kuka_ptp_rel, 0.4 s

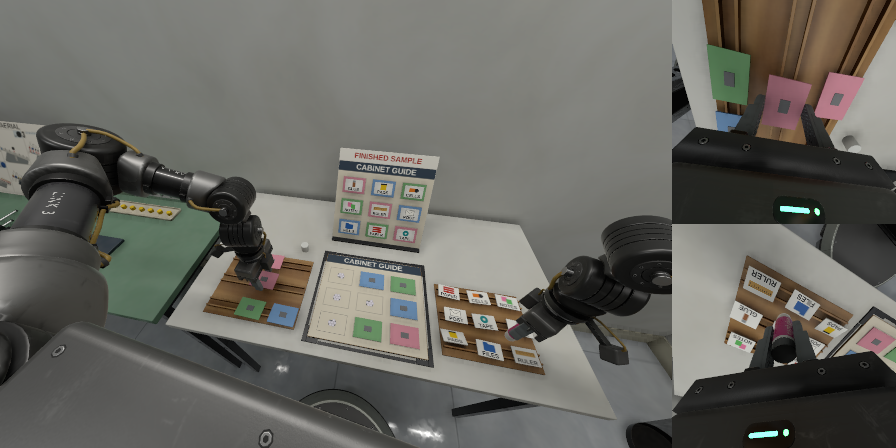R joints 103 50 -120 127 -69 -4 118, 409 -329 105, 0 0 -100, -71 71 0, 25. L joints 93 49 -119 125 -66 -13 77, 393 321 47, 0 0 -100, 100 7 0, 51. Torso joints 749. Base. Head 16 47. Camera 126 23 639, 66 19 -73, 28 -96 0

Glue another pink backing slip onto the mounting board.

R: PTP_REL {A1 0.51, A2 -0.21, A3 -0.53, A4 0.39, A5 0.28, A6 -0.02, A7 0.47}
R: GRIP(0.0)
L: PTP_REL {A1 -0.65, A2 -13.87, A3 2.07, A4 -0.37, A5 -0.56, A6 0.45, A7 14.06}
L: GRIP(47.3)
